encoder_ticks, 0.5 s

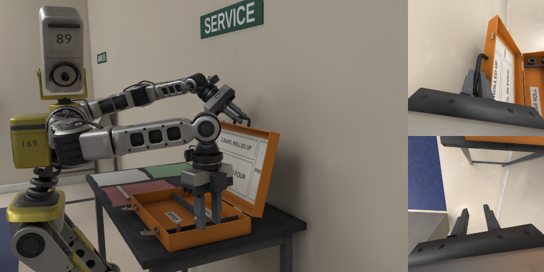R joints 84 86 -75 69 -93 97 -132, 358 -620 137, 0 0 -100, 91 42 0, 34. L joints 105 -10 -89 50 -94 44 -30, 605 -210 310, 57 -60 -56, -76 -12 -64, 12. Torso joints 354. Base. Camera 130 -1377 450, 28 95 -16, 96 -29 -3
2998,3027,1191,2838,986,3157,549,34,3245,1940,1030,2619,979,2554,1703,12,354,0,0,2048

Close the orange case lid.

2998,3027,1191,2839,986,3157,550,34,3244,1944,1030,2623,978,2550,1701,9,354,0,0,2048
